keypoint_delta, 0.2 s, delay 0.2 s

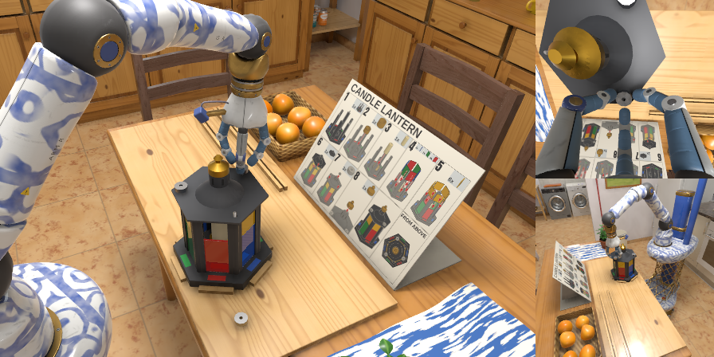R -39 546 761, -7 99 -9, 3 10 100, 28, tips 0 -22 147, 19 11 146, -19 11 147. Base. Camera 763, 2 61 79, 100 -3 0

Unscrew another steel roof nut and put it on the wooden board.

R500502499498499496503500505t500500499i500500500m500500500
